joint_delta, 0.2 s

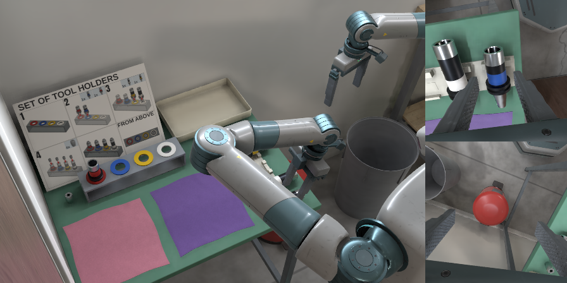R joints 104 54 -89 115 -77 98 -117, 526 -285 208, 0 0 -100, 0 100 0, 128. L joints 96 11 -101 124 -88 92 9, 415 32 67, 5 24 -97, -97 23 0, 56. Torso joints 672. Base. Camera -103 800 1366, 49 -42 -77, -64 -77 1

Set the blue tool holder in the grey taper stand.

R501500500500501501500500 L479497469498464482505500 T499 B500500500
